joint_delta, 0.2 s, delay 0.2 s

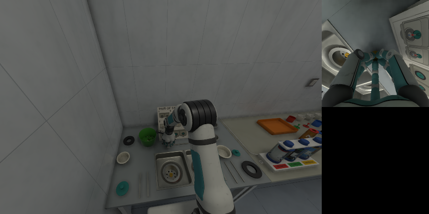R joints -5 34 107 0 39 86, 576 44 878, 0 0 -100, 15 -99 0, 12, tips 0 -13 145, 15 -5 146, 9 11 146, -9 11 146, -14 -5 146. Torso joints 684. Base. Camera 30 176 1648, 81 -10 -57, -13 -99 0

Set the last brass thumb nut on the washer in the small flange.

R500483502500515500488t500512493i480507487m487483487r513483486l521508486 B500500500
